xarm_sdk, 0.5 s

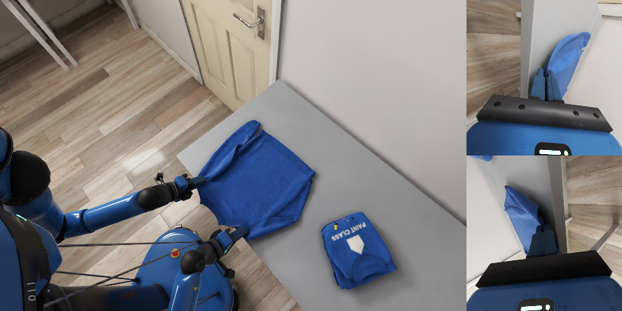R 408 -96 24, 79 0 -61, -61 1 -79, 3. L 407 154 27, 79 0 -62, 62 0 79, 7. Base. Camera 352 -263 985, 21 39 -90, 78 -62 -9
right.set_servo_cartesian([408.2, -96.2, 23.9, -128.0, 0.5, -90.0])
right.set_gripper_position(23)
left.set_servo_cartesian([407.3, 154.2, 27.3, 128.0, 0.1, 90.1])
left.set_gripper_position(61)
base.move(0.0, 0.0, 0.0)

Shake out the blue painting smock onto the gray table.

right.set_servo_cartesian([413.2, -96.4, 30.1, -127.9, 0.5, -90.1])
right.set_gripper_position(201)
left.set_servo_cartesian([407.2, 154.2, 27.0, 128.0, 0.1, 90.0])
left.set_gripper_position(54)
